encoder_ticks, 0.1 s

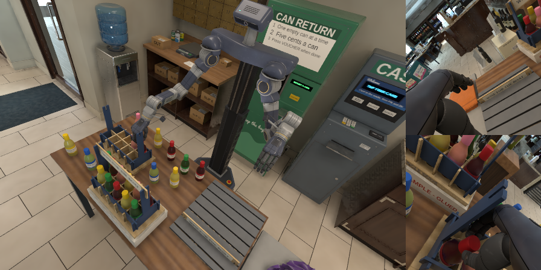R joints 29 37 -43 72 17 -62 14, 626 -211 157, 1 2 -100, 100 1 1, 19, tips 15 28 124, 24 62 126, 6 62 125, -10 43 56, -22 42 51. L joints 80 32 -37 118 46 -91 -14, 424 410 347, 24 1 -97, -97 -4 -24, 96, tips 15 12 123, 21 -106 124, 4 -106 125, -13 -107 122, -28 -104 102. Torso joints 786. Base. Camera 1110 487 1013, -63 -38 -67, -63 76 15
2373,2470,1556,2863,2242,1339,2207,19,15,28,124,24,62,126,6,62,125,-10,43,56,-22,42,51,2961,2408,1629,3387,2576,1011,1889,96,15,12,123,21,-106,124,4,-106,125,-13,-107,122,-28,-104,102,786,0,0,2048

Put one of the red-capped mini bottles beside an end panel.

2372,2463,1555,2854,2236,1355,2206,4,17,49,117,22,50,122,6,51,120,-10,43,56,-21,41,51,2961,2407,1629,3387,2576,1011,1889,96,15,12,123,21,-106,124,4,-106,125,-13,-107,122,-28,-104,102,786,0,0,2048
